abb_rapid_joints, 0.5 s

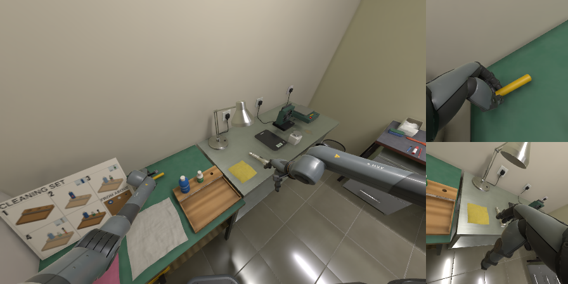R joints 14 87 -33 116 -129 44 -132, 486 -299 241, 0 0 -100, 100 0 0, 96, tips 17 -13 122, 29 106 123, 6 107 125, -18 107 121. L joints 24 18 -15 43 -3 -33 59, 653 361 18, 10 -13 -99, -84 -55 -1, 11, tips 17 -32 123, 25 -60 125, 6 -60 124, -14 -60 121. Torso joints 843. Camera 133 -5 803, 73 -4 -68, -6 -100 0
T_ROB_R: MoveAbsJ [14.3,87.1,-33.3,115.8,-128.6,44.4,-132.1], vmax, fine, tool0;
T_ROB_R: g_MoveTo 96.0;
T_ROB_R: Set_thumb [16.8,-12.7,121.9];
T_ROB_R: Set_index [29.1,106.0,123.5];
T_ROB_R: Set_middle [5.6,107.0,124.6];
T_ROB_R: Set_ring [-18.0,106.8,121.1];
T_ROB_L: MoveAbsJ [24.5,17.8,-14.9,43.5,-2.7,-32.5,59.2], vmax, fine, tool0;
T_ROB_L: g_MoveTo 11.1;
T_ROB_L: Set_thumb [16.6,-32.4,122.6];
T_ROB_L: Set_index [24.7,-59.9,124.7];
T_ROB_L: Set_middle [5.6,-60.1,123.9];
T_ROB_L: Set_ring [-13.8,-60.4,121.3];
Set_torso [842.6];

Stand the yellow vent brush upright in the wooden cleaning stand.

T_ROB_R: MoveAbsJ [14.3,87.2,-33.3,115.8,-128.5,44.3,-132.2], vmax, fine, tool0;
T_ROB_L: MoveAbsJ [18.5,18.6,-15.7,60.3,-7.8,-41.9,57.6], vmax, fine, tool0;
T_ROB_L: g_MoveTo 0.2;
T_ROB_L: Set_thumb [20.9,-61.7,109.7];
T_ROB_L: Set_index [22.7,-39.8,115.9];
T_ROB_L: Set_middle [5.6,-52.5,120.9];
T_ROB_L: Set_ring [-12.8,-53.4,119.2];
